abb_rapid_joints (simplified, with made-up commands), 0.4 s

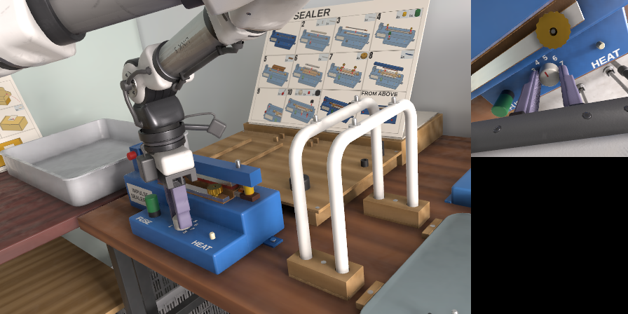R joints 63 99 -111 142 -101 70 105, 527 19 20, 0 0 -100, -44 -90 0, 26. Torso joints 661. Base. Camera 113 -473 328, 71 62 -33, 60 -78 -15
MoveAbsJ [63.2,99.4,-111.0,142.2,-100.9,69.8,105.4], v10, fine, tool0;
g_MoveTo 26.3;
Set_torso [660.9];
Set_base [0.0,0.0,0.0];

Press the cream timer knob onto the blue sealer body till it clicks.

MoveAbsJ [63.2,99.5,-110.9,142.2,-100.8,69.8,105.4], v10, fine, tool0;
g_MoveTo 41.3;
Set_base [0.0,-0.1,0.0];
